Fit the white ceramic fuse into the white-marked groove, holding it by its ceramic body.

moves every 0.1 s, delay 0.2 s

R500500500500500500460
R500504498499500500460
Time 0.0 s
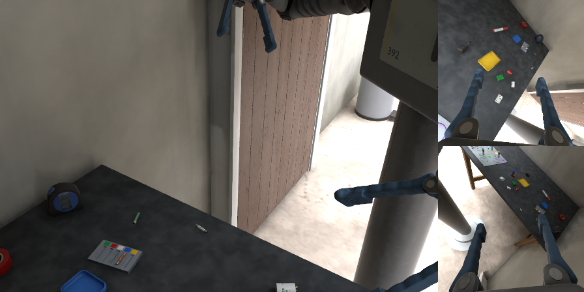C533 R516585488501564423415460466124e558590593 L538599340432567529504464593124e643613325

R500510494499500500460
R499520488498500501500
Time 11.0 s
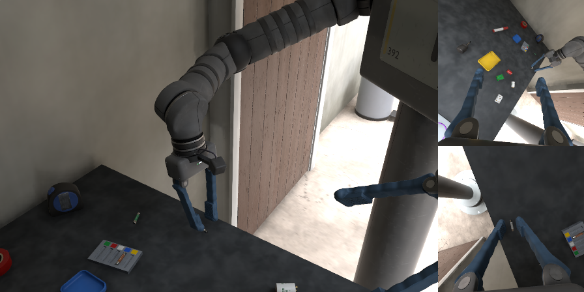C533 R491657414515598486431500428025e508597503 L538599340432567528504465593124e643612325

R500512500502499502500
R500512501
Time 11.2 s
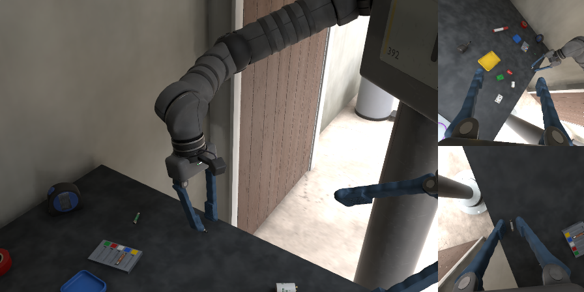C533 R491659414514598487431500427013e508597503 L538599340432567528504465593124e643612325

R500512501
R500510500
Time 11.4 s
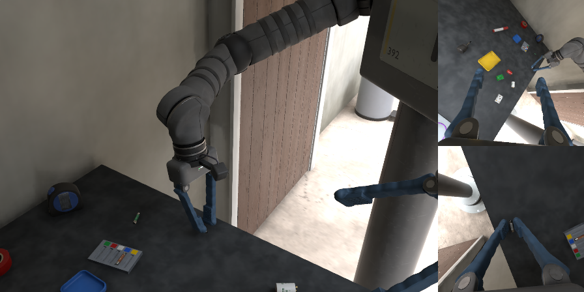C533 R491661415513598488431500427013e508598502 L538599340432567528504465593124e643612325

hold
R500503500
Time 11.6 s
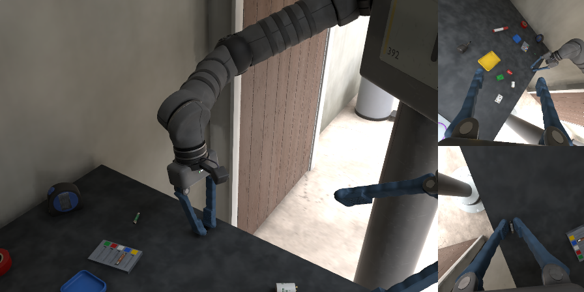C533 R491663414513598488431500427013e509598502 L538599340432567528504465593124e643612325

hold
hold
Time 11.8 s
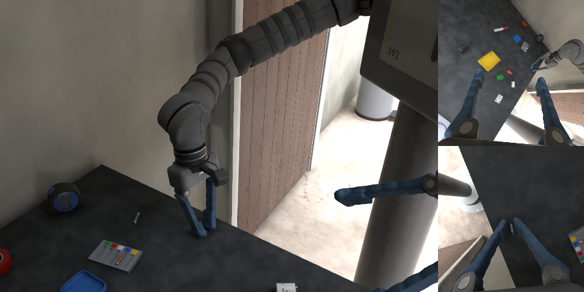C533 R491663414513598488431500427013e509599502 L538599340432567528504465593124e643612325

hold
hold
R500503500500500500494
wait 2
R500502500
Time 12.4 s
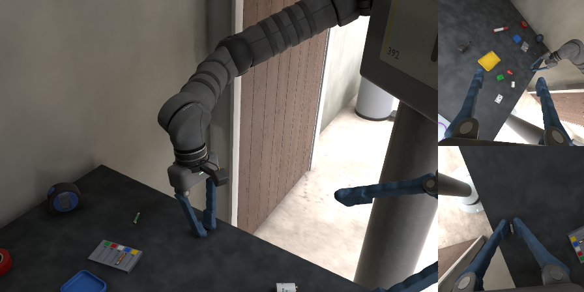C533 R491663415513598488431500427004e509599502 L538599340432567528504465593124e643612325

hold
hold
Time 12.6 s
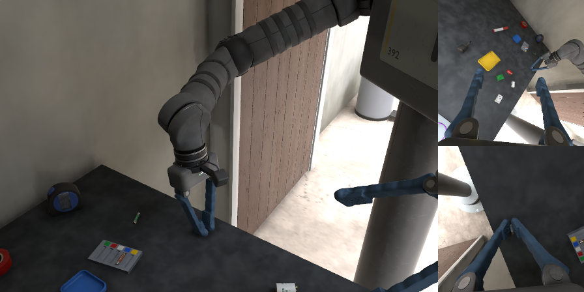C533 R491663414513598488431500427004e509599502 L538599340432567528504465593124e643612325

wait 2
R500494500
R500488500
R500483500
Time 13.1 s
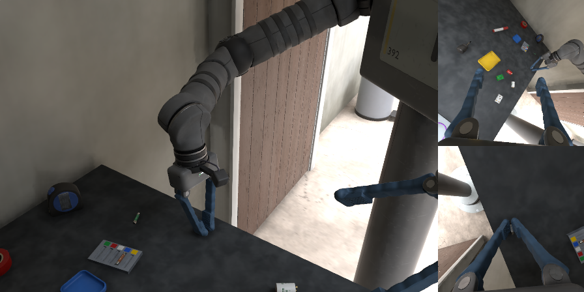C533 R491663415513598488431500427004e509598502 L538599340432567528504465593124e643612325

R500485500
R500490500
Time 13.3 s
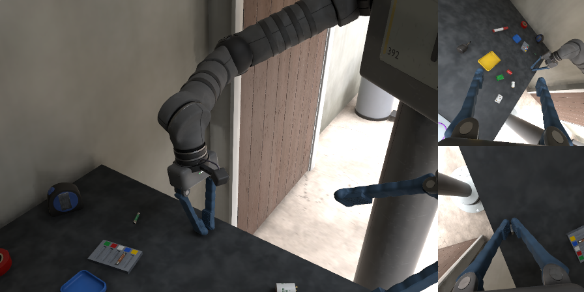C533 R491661414513598488431500427004e508597502 L538599340432567528504465593124e643612325

R500494500
hold
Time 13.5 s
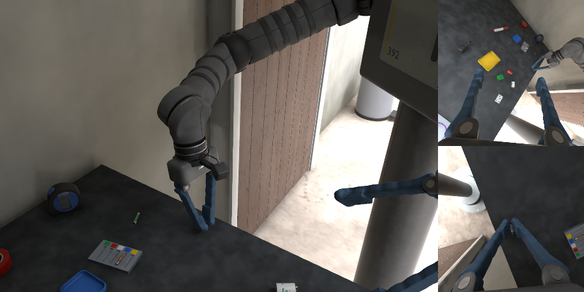C533 R491658414513598488431500427004e507596502 L538599340432567528504465593124e643612325

hold
hold
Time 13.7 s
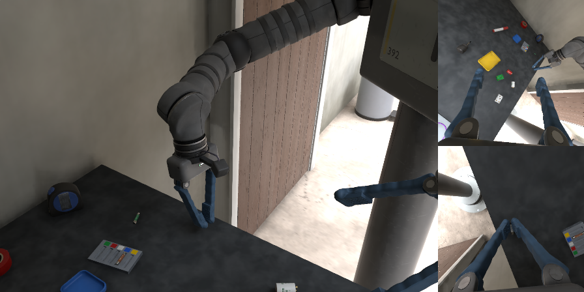C533 R491657415513598488431500427004e507595502 L538599340432567528504465593124e643612325

R499499499500502500500
R497498498499505500500
R494496497499509500500
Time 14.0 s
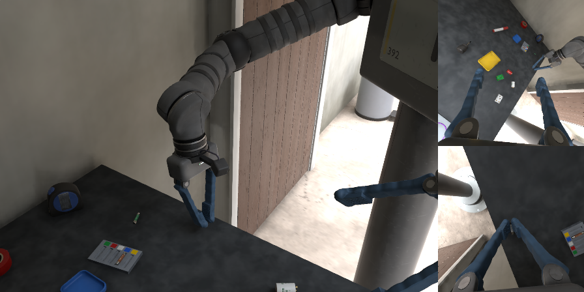C533 R491657415513598488431500428004e507595502 L538599340432567528504465593124e643612325

R491496496498513500500
R488495494498515499500
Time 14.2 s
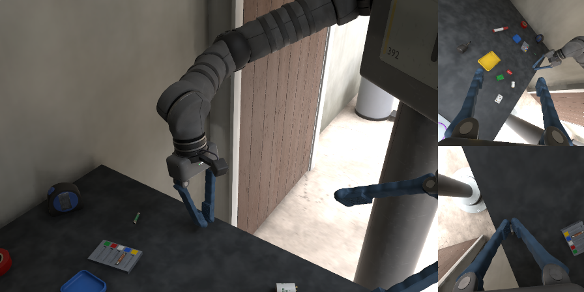C533 R491657414513598487429500430004e507596503 L538599340432567528504465593124e643612325

R485495492497516499500
R481494491497517499500
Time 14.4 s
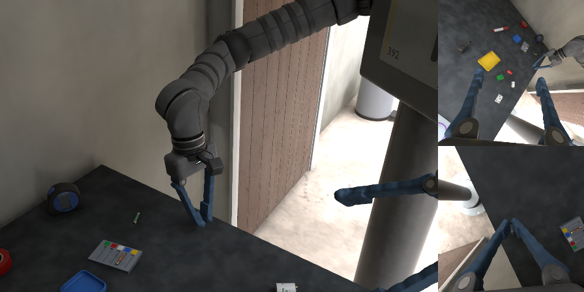C533 R489656413511598484422499437004e507596503 L538599340432567528504465593124e643612325

R479495490497517500500
R477495489497517500500e499496494
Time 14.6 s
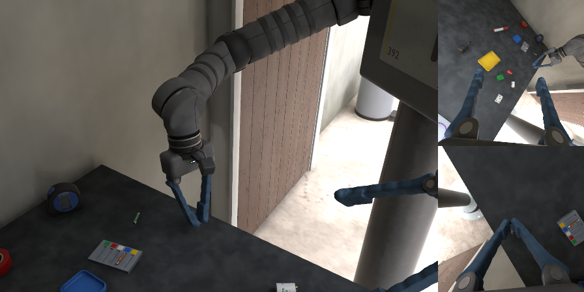C533 R486655412511598481416499445004e508596502 L538599340432567528504465593124e643612325

R476495488497517500500e500496492
R474495487497517500500
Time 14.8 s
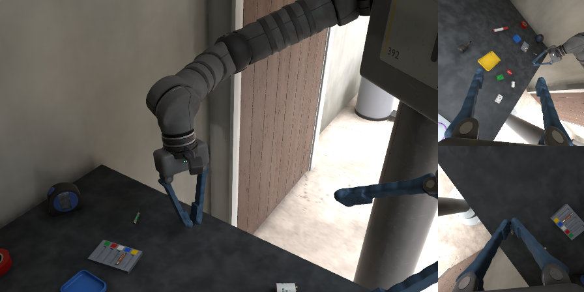C533 R483654410509597480412498452004e508596501 L538599340432567528504465593124e643612325

R473496487497517500500
R472497487497516500500
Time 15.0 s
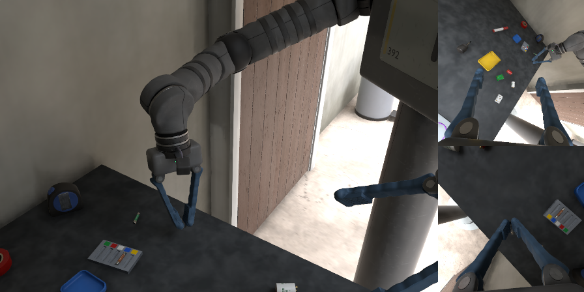C533 R477653408507597477407498464004e508595499 L538599340432567528504465593124e643612325

R472498487497516500500
R472498487497517500500e500492485
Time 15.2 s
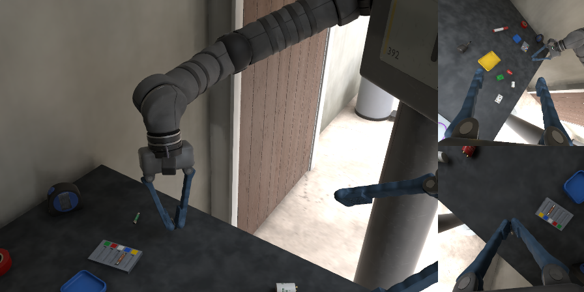C533 R472653406505597474404498473004e508595496 L538599340432567528504465593124e643612325

R471499487497517500500
R471499487497517500500
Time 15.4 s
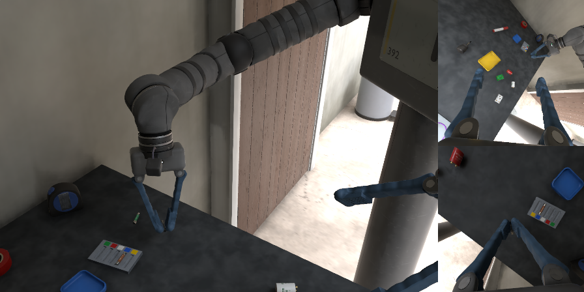C533 R469652404503596473402498480004e508594493 L538599340432567528504465593124e643612325

R472500487497517500500
R474501488497517500500
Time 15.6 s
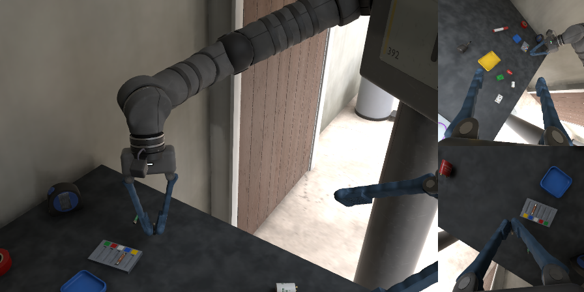C533 R464652402501596471400498490004e508592490 L538599340432567528504465593124e643612325

R475501488497517500500
R477503490497517500500e503493484
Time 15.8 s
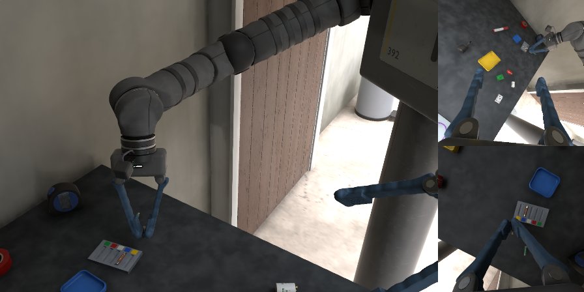C533 R459652400498595470400498500004e509591486 L538599340432567528504465593124e643612325

R479504490497517500500e503493485
R481505491497516501500
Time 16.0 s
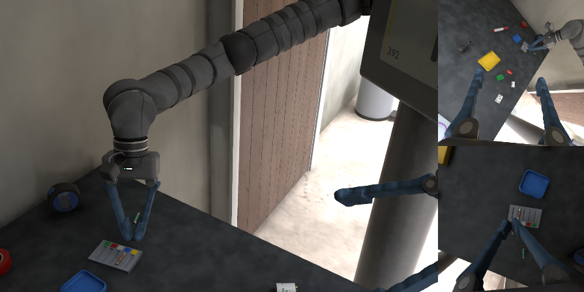C533 R454652397495595468401499513004e510590483 L538599340432567528504465593124e643612325

R484505493497515501500
R487505494498513501500
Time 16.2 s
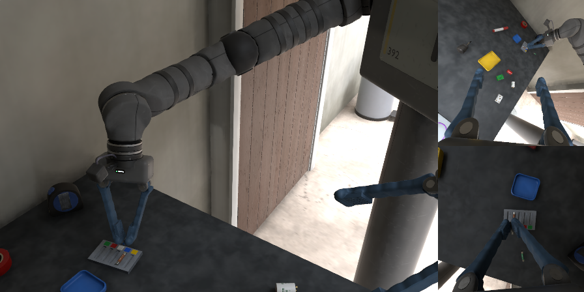C533 R451653396493594467402500521004e510588480 L538599340432567528504465593124e643612325

R490506496498510500500
R492507496499506500500
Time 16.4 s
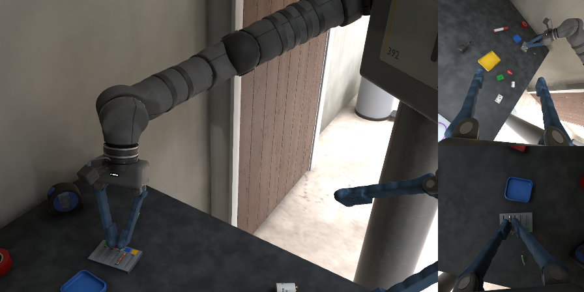C533 R448654395489594467404500529004e511588479 L538599340432567528504465593124e643612325

R495508497
R497506498
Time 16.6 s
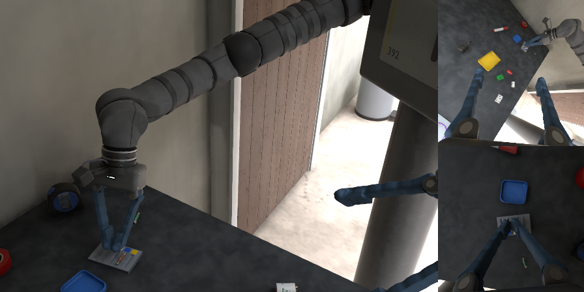C533 R447655394488593466406500535004e512588477 L538599340432567528504465593124e643612325

hold
hold
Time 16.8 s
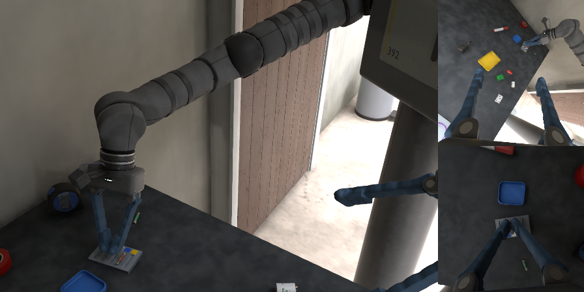C533 R446657394487593466407500536004e513588475 L538599340432567528504465593124e643612325

hold
hold
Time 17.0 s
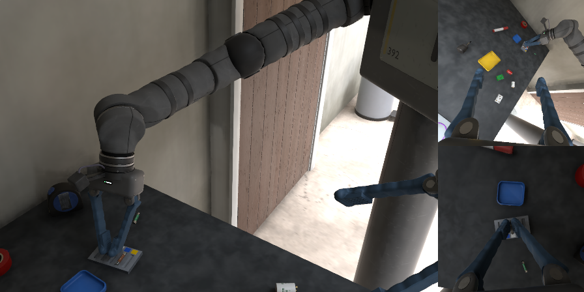C533 R446657394487593466407500536004e513588475 L538599340432567528504465593124e643612325

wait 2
R500502500
R500504500
R500506500
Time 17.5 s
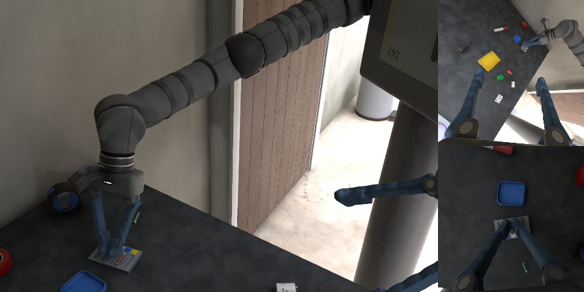C533 R446657394487593467407500536004e513588475 L538599340432567528504465593124e643612325

R500506500
R499506500500501500500
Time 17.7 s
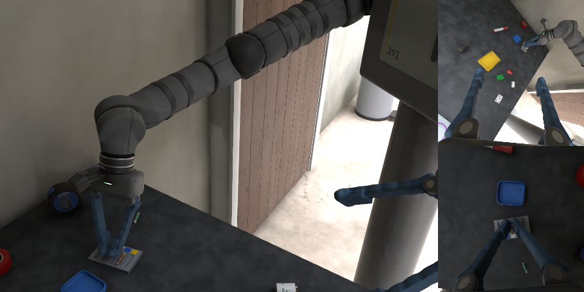C533 R446658394487593466407500536004e513588474 L538599340432567528504465593124e643612325

R499506500
R500504500
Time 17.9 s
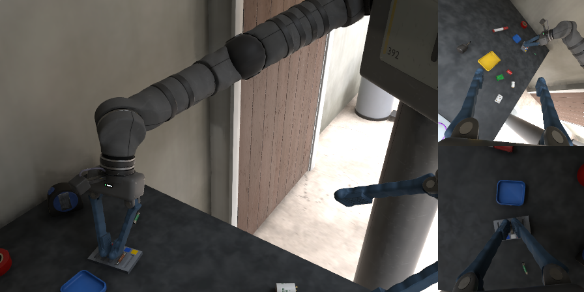C533 R446659394487593467407500536004e513588474 L538599340432567528504465593124e643612325

hold
hold
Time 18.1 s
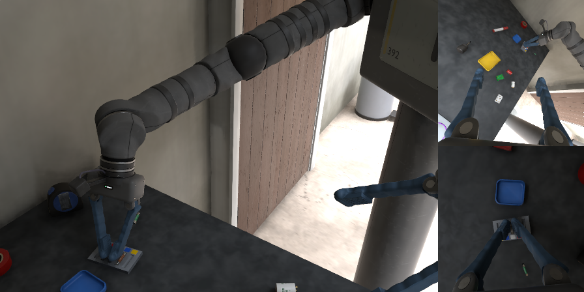C533 R446660394487593467407500537004e514588473 L538599340432567528504465593124e643612325

hold
hold
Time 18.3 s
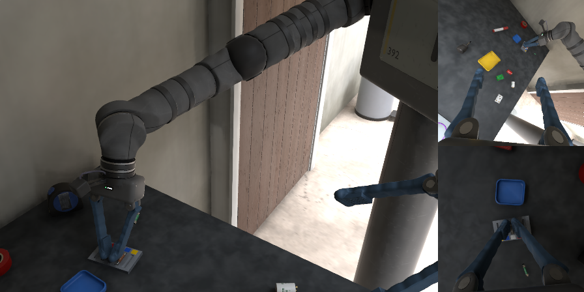C533 R446660394487593467407500537004e513589473 L538599340432567528504465593124e643612325

R500500500500500500503
hold
R500497500
R500490500
R500481501
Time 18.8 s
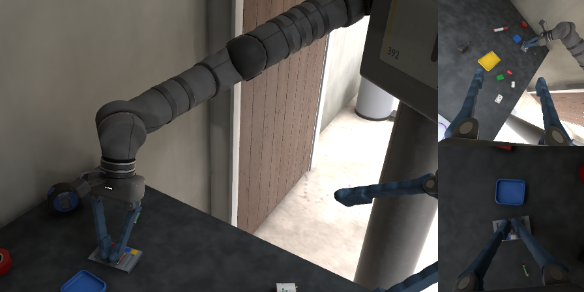C533 R446660394487593467407500537008e513589473 L538599340432567528504465593124e643612325

R501471503
R502465507500500500540
